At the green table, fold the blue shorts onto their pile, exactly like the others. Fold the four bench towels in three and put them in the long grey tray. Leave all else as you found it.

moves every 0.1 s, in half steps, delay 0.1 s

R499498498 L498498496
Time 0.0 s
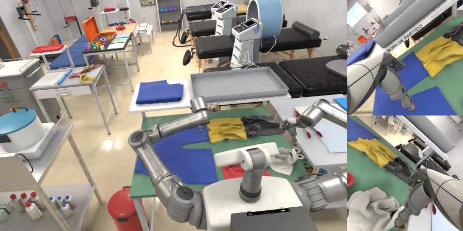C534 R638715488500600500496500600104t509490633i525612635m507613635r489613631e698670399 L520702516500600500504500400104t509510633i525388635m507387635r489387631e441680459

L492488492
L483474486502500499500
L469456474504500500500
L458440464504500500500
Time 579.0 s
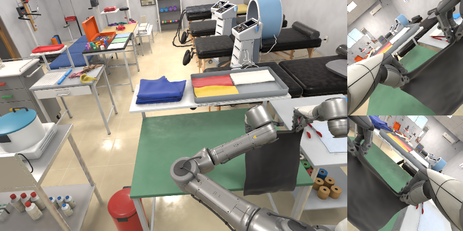C534 R626675457498599513483487598000t518545635i527556636m506560632r489550629e718648409 L576675456502599513483513402000t519447633i524435636m506436634r489445630e496661387

R501540548509500500500t505537480 L498538549508500499500t504469482e513534505
R503542547510500502500t505537480 L497542547509500500500t504469482
R502544545508500503500t505537480 L499542547511500500500t504469482
R502542545509500500500t505537480 L498542545510500498500t504469482
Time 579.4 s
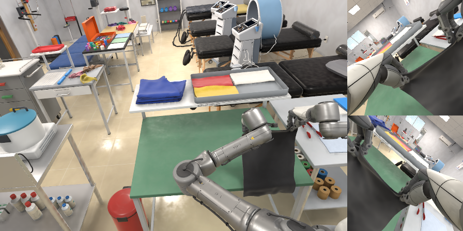C534 R626683467497598518483482597000t518545635i527556636m506560633r489550629e717654409 L575683467503598518483518403000t519447633i524435636m506436634r489445630e498667388

R502542545509500500500t505537480 L497542543508500499500t504469482
R502542543510500502500t505537480 L497542543511500500500t504469482
R502542543510500502500t505537480 L497542543511498500500t504469482
R503542540512500501500t505537480 L498542540511498500500t504469482
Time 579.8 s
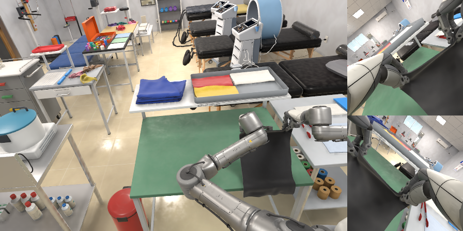C534 R625691477496597523483477596000t518545634i527556636m506560633r489550629e715661409 L575691476504597523483523404000t519447633i524435636m506436634r489445630e501674388

R503542540512500501500t505537480e491530500 L498542540513500499500t504469482
R503544540512500501500t505537480 L498544540513500499500t504469482
R504542538512500501500t505537480 L497542538513500499500t504469482
R504542538512500501500t505537480 L497540538511500500500t504469482
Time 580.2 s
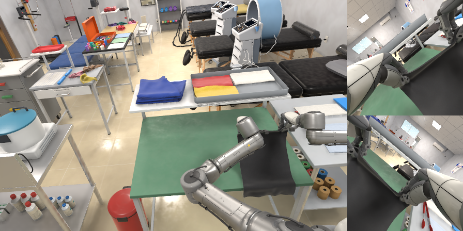C534 R625699486495595529484470594000t518545634i527556636m506560633r489550629e713667409 L575699486505595530484530406000t519447633i524436636m506436634r489445630e504680388

R503540536512500501500t505537480 L498540536511500500500t504469482
R503538536512500501500t505537480 L498538536510500498500t504469482
R504536533510500502500t505537480 L499538533510500498500t504469482
R504534533509500500500t505537480 L498534534511500500500t504469482e521520504
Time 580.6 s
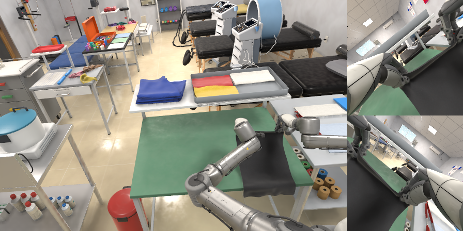C534 R625707494494593536484464592000t518545634i527556636m506560633r489550629e711673409 L575707494506593535484536408000t519447633i524436636m506437634r489445630e509686388

R504534533507500501500t505537480 L499532531509500500500t504469482e524520505
R501532532507498501500t505537480 L499530531506500499500t504469482e527520506
R502532530507498501500t505537480 L499532531506500499500t504469482e527520507
R502530530507500501500t505537480 L499530531509500500500t504469482
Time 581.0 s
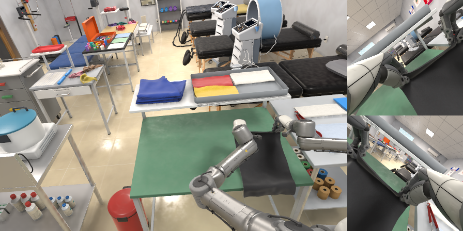C534 R625713502492592539484460590000t518545634i527556636m506560633r489550629e707678409 L575713501507592539484540410000t519447633i524436636m506437634r489445630e513689390

R501530528509500500500t505537480 L500528529509500500500t504469482
R503528527t505537480 L497528528t504469482
R503528527506500499500t505537480 L498526525506500499500t504469482
R502526525506500499500t505537480 L498524525508500499500t504469482
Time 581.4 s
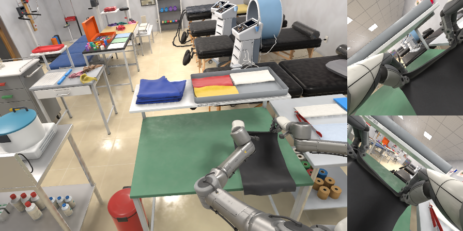C534 R625719509492590543485456589000t518546634i527556636m506560633r489550629e703682409 L575719508507590543484543411000t519447633i524436636m506437634r489445630e518693391

R502520519506500499500t505537480 L499520518t504469482
R503514512t505537480e487508499 L499514512t504469482
Rt505537480 L499506503503500501500t504469482
Rt505537480 L499500498t504469482
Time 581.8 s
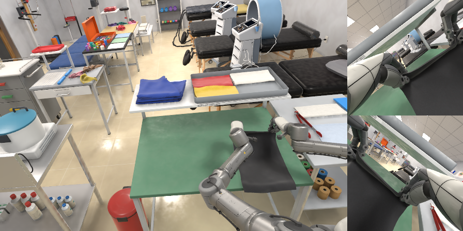C534 R626722513492589545485454587000t518546634i527556636m506560633r489550629e700684409 L575723512508589545485546413000t519447633i524436636m506437634r489445630e521695391

R503502497502498499500t505537480 Lt504469482
Rt505537480 Lt504469482
Rt505537481 Lt504469482
Rt505537481 Lt504469482
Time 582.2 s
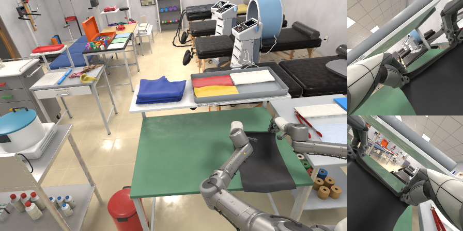C534 R626723513492588546485453587000t518546634i527556636m506560633r489550629e701684408 L575723512508588546485547413000t519447633i524436636m506437634r489445630e521695391

Rt505537480 Lt504469482
R500500496t505537480 Lt504469482
R502502490t505537480 L499500492503500501500t504469482
R502506484503500501500t505537481 L500504485t504469482
R503510477t505537481 L500508476503500501500t504469482
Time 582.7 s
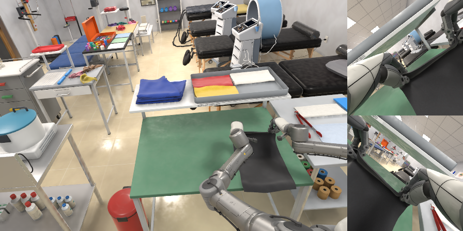C534 R626723511491588547485453587000t518546634i527556636m506560633r489550629e702685408 L575723511508588547485547413000t519447633i524436636m506437634r489445630e521696390

R502514471504500500500t505537480 L500514471504500498500t504469482
R503516468504500500500t505537480 L501516467504500498500t504469482
R503516468504500500500t505537480 L501518467504500500500t504469483
R504518465t505536480 L501518467504500500500t504469483
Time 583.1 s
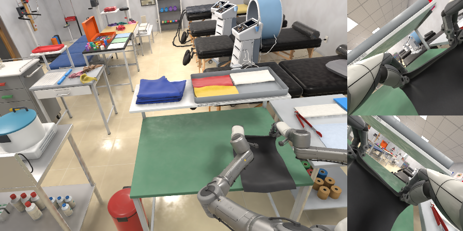C534 R626727505491587549485450585000t518546635i527556636m506560633r489550629e705690405 L575727505508587549485550415000t519447633i524436636m506437634r489445630e518702385

R503520463503500501500t505536481e511518486 L502520464t504469483r500501500e492524477
R502520464503500501500t505536481 L502520464502500499500t504469482e492522477
R502522464t505536481 L502520464504500498500t504469482e493524475
R502524464502500499500t505536481 L500522465t504469482r500499500
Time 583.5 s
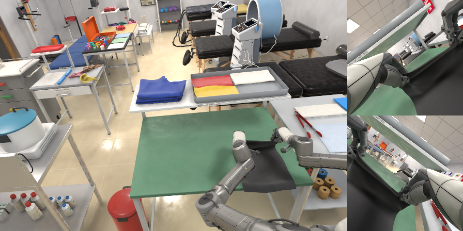C534 R626731498491586550485449585000t518546635i527556636m506560633r489550629e708694401 L576731498509586551485552416000t519447633i524435636m506436634r489445630e516707379

R502522466504500500500t505536481 L500522465503500501500t504469482
R501522467t505536481 L499522468503500501500t504469482
R502520471t505536481 L500522470502500499500t504469482r500501500
R500518471502500499500t505536481 L500520471502500499500t504469482
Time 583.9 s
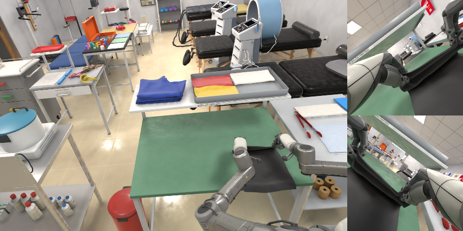C534 R626736492490585552485447583000t518546635i527556636m506560633r489550629e710699397 L576736491509585552485553416000t519447633i524435636m506436634r489445630e515713373

R503520472t505536481 L500518471t504469482
R503520472503500501500t505536481 L500520471502500499500t504469482r500499500
R501518473t505536481e506514489 L501520473502500499500t504469482
R501518473t505536481 L500518476t504469482
